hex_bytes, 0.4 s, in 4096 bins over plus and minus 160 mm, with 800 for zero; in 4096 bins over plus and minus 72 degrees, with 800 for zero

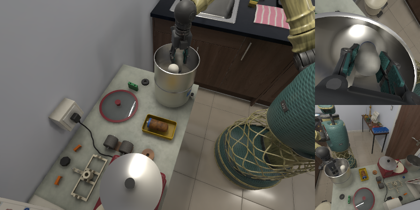R 109 564 637, 0 100 -1, 99 0 15, 50. Camera 805, 0 85 53, 100 0 0

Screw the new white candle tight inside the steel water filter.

8067FE803804802B919B2
